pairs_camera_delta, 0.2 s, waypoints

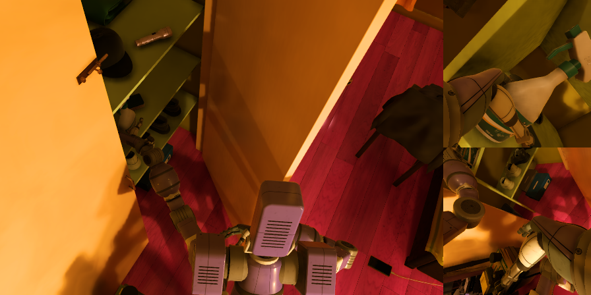R 31 409 1674, -81 56 -19, -45 -38 81, 96, tips 15 -12 123, 21 106 124, 4 106 125, -13 107 122. L -424 -119 1708, -17 -83 53, 98 -10 16, 96, tips 15 20 119, 21 -110 122, 4 -115 121, -13 -114 117. Camera 2366, 9 -48 -87

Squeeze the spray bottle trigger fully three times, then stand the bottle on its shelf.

R: position x=+0 y=+0 z=+0 thumb thumb_x=+0 thumb_y=+0 thumb_z=+0 | L: position x=+0 y=-1 z=+4 rotation rx=-0.6 ry=+3.6 rz=+5.4 thumb thumb_x=+0 thumb_y=+0 thumb_z=-1 index index_x=+0 index_y=-4 index_z=-3 middle middle_x=+0 middle_y=+0 middle_z=+0 ring ring_x=+0 ring_y=+0 ring_z=+0
